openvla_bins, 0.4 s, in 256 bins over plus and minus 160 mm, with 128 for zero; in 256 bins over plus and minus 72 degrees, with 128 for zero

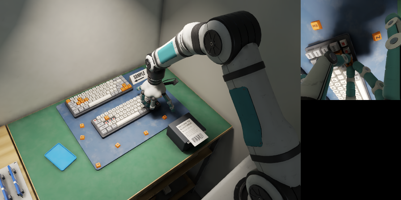R 6 18 1098, -8 65 75, -58 59 -57, 10, tips 0 -14 146, 96 -31 142, 7 10 145, -9 11 146, -103 -33 138. Base. Camera 895, 5 -65 -75

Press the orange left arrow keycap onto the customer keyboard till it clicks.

128 129 128 128 129 129 20 128 125 129 128 128 128 129 129 128 126 132 130 128 128 128 128 128 128
